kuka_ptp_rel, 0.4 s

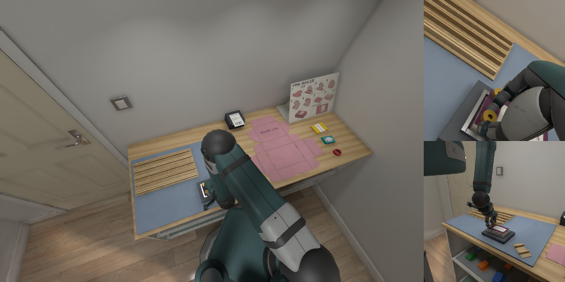R joints -60 75 124 -58 19, 230 346 71, -14 15 -98, 71 71 1, 4, tips 15 34 124, 16 63 125, 7 44 66. Torso joints 905. Base. Head 26 57. Camera 3 204 1023, 48 24 -84, 44 -90 0

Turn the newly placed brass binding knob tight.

PTP_REL {A1 1.57, A2 8.79, A3 -0.98, A4 -17.42, A5 28.23}
GRIP(0.0)
SET_thumb({thumb_x 0.0, thumb_y -1.3, thumb_z 0.2})
SET_index({index_x -0.2, index_y 1.5, index_z 1.0})
SET_middle({middle_x 0.1, middle_y 1.1, middle_z -2.6})
